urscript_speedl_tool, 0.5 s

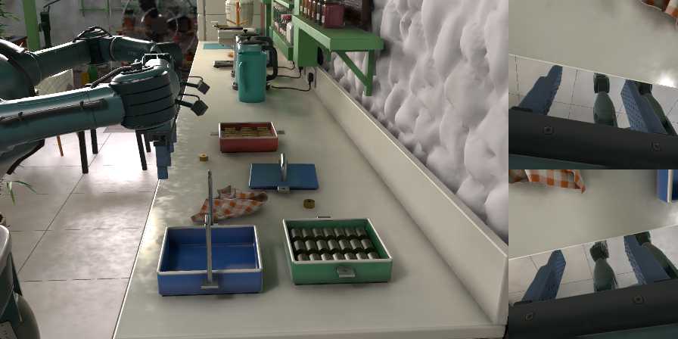R -193 397 1119, 1 100 0, 6 0 -100, 70. L -204 398 1297, 0 100 0, 5 0 -100, 70. Base. Camera 534, 0 34 94, 100 0 0

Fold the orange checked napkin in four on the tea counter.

speedl(in_tool([0.000, 0.000, -0.001, 0.00, -0.01, 0.00]), a=5) # right
rq_move(93) # right
speedl(in_tool([0.045, -0.028, 0.006, 0.00, 0.00, -0.51]), a=5) # left
rq_move(181) # left
set_base([0.000, 0.000, 0.000])
